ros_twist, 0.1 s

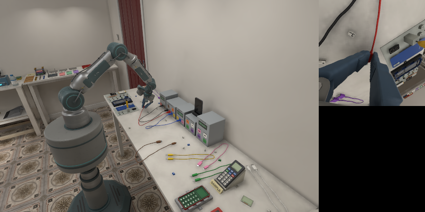R 567 179 35, -17 37 -91, -64 66 39, 7. Base. Camera 33 -1132 776, 41 78 -47, 87 -49 -5

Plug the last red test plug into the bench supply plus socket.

twist: {linear: {x: 0.002, y: -0.023, z: 0.128}, angular: {x: -0.02, y: 0.01, z: -0.09}}
gripper: {position: 0.007}
cmd_vel: {linear: {x: 0.000, y: 0.000}, angular: {z: 0.00}}
